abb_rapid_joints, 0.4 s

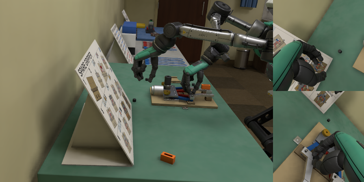R joints 127 20 -114 112 67 -64 91, 495 39 55, 1 0 -100, 99 17 1, 5, tips 16 35 124, 24 54 126, 6 56 125, -10 42 56, -22 42 51. L joints 117 33 -102 65 103 -55 1, 700 145 135, 0 0 -100, -86 51 0, 25, tips 15 -27 124, 24 -67 125, 6 -67 125, -10 -40 66, -21 -39 60. Torso joints 180. Base. Camera 745 1142 446, -1 -94 -35, -100 -1 5
T_ROB_R: MoveAbsJ [127.4,19.8,-114.2,112.1,66.9,-63.6,91.4], vmax, fine, tool0;
T_ROB_R: g_MoveTo 5.2;
T_ROB_R: Set_thumb [15.6,35.0,123.8];
T_ROB_R: Set_index [23.9,54.0,125.7];
T_ROB_R: Set_middle [6.5,56.5,125.2];
T_ROB_R: Set_ring [-10.0,42.2,56.2];
T_ROB_R: Set_little [-21.6,41.6,51.2];
T_ROB_L: MoveAbsJ [117.0,32.9,-102.2,65.1,103.0,-54.8,0.6], vmax, fine, tool0;
T_ROB_L: g_MoveTo 25.2;
T_ROB_L: Set_thumb [15.2,-26.6,124.4];
T_ROB_L: Set_index [23.8,-67.1,125.1];
T_ROB_L: Set_middle [6.2,-66.7,124.9];
T_ROB_L: Set_ring [-9.8,-40.4,66.1];
T_ROB_L: Set_little [-21.5,-38.8,59.7];
Set_torso [179.5];
Set_base [0.0,0.0,0.0];

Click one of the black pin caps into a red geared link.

T_ROB_R: MoveAbsJ [128.9,19.7,-114.5,112.3,68.4,-63.1,91.2], vmax, fine, tool0;
T_ROB_R: g_MoveTo 0.0;
T_ROB_R: Set_thumb [17.1,46.9,119.9];
T_ROB_R: Set_index [22.2,47.3,123.3];
T_ROB_R: Set_middle [6.1,50.5,122.5];
T_ROB_R: Set_ring [-10.1,42.4,55.9];
T_ROB_R: Set_little [-21.0,40.8,51.8];
T_ROB_L: MoveAbsJ [117.2,33.1,-102.2,65.3,102.9,-54.9,0.7], vmax, fine, tool0;
T_ROB_L: g_MoveTo 25.0;
T_ROB_L: Set_thumb [15.1,-26.8,124.4];
T_ROB_L: Set_ring [-9.9,-40.3,65.9];
T_ROB_L: Set_little [-21.3,-38.8,59.6];
Set_base [-0.2,0.1,0.0];
